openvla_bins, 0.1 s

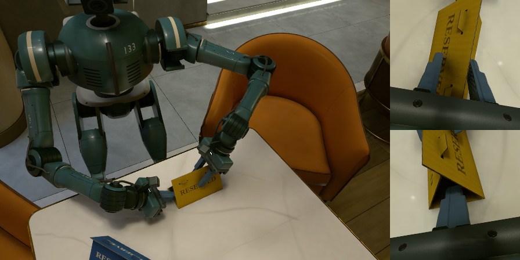R -64 204 929, 72 13 69, 47 64 -61, 0. L 11 148 931, -48 75 45, -47 -65 59, 34. Base. Camera 1578, 5 -69 -72

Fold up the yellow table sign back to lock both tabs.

127 127 127 128 128 128 1 128 127 127 128 128 128 173 128 128 128
